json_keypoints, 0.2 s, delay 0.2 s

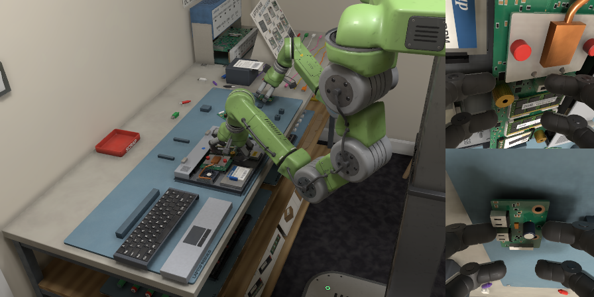R 525 -464 874, 50 -5 -87, 0 100 -5, 35, tips 18 -25 130, 18 25 130, -18 21 129, -18 -20 129. L 487 -29 887, 31 -28 -91, 95 12 29, 38, tips 18 27 131, 18 -27 131, -18 -27 131, -18 27 130. Base. Camera -37 1088 1726, 36 -75 -55, -91 -40 -6
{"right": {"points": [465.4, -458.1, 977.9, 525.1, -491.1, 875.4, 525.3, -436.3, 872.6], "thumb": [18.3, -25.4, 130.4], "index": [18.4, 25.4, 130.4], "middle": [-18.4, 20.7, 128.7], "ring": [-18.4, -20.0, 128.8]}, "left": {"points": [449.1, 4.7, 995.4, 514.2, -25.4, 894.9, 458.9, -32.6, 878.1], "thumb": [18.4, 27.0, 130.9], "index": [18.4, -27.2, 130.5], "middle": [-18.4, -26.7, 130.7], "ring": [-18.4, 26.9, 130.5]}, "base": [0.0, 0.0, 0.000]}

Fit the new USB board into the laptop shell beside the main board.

{"right": {"points": [464.9, -457.7, 978.7, 524.6, -482.9, 875.8, 524.7, -443.6, 873.8], "thumb": [18.3, -19.5, 128.4], "index": [18.4, 17.4, 128.4], "middle": [-18.4, 17.8, 128.4], "ring": [-18.4, -17.2, 128.5]}, "left": {"points": [451.7, 4.8, 997.2, 510.1, -26.5, 894.8, 469.2, -31.6, 882.2], "thumb": [18.4, 26.9, 131.7], "index": [18.4, -16.9, 126.5], "middle": [-18.4, -26.8, 130.6], "ring": [-18.4, 27.0, 130.4]}, "base": [-0.1, 0.0, 0.000]}
